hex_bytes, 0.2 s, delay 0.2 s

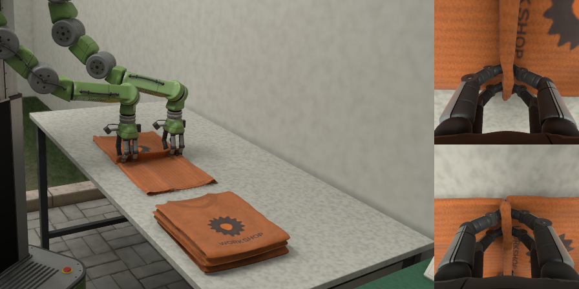R -287 751 1853, 0 100 0, -52 0 86, 4, tips 18 -10 145, 18 9 145, -18 10 144, -18 -10 144. L -120 752 1953, 0 100 0, -52 0 86, 4, tips 19 10 145, 18 -10 145, -18 -10 145, -18 10 145. Base. Camera 775, 3 34 94, 100 -8 0

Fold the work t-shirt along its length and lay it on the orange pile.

80B78E75B800800800FFF8008008008008008008008008008008008007F979175D800800800FFF800800800800800800800800800800800800800800800
